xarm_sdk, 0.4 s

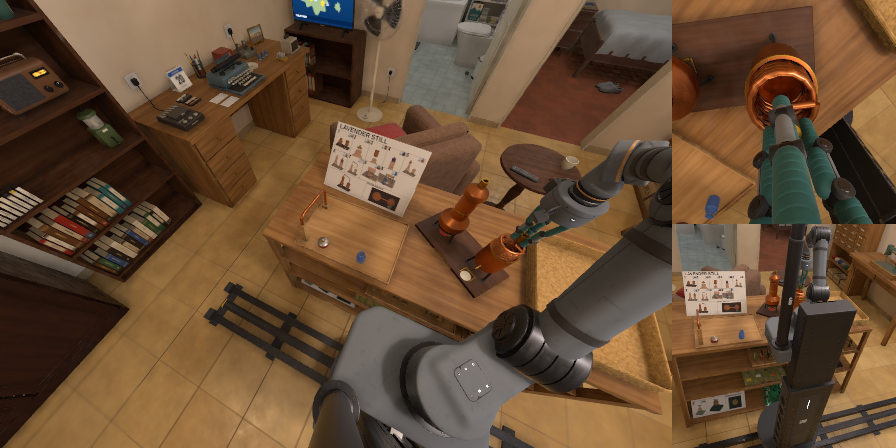R 533 -167 1071, 1 0 -100, -4 -100 0, 22. Base. Camera 3 198 1660, 48 23 -85, 43 -90 0
arm.set_servo_cartesian([533.4, -167.0, 1071.2, 179.8, -0.7, -2.5])
arm.set_gripper_position(146)
base.move(0.0, 0.0, 0.0)

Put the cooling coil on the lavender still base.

arm.set_servo_cartesian([532.8, -165.5, 1029.0, 179.8, -0.7, -2.5])
arm.set_gripper_position(83)
base.move(0.0, 0.1, 0.0)
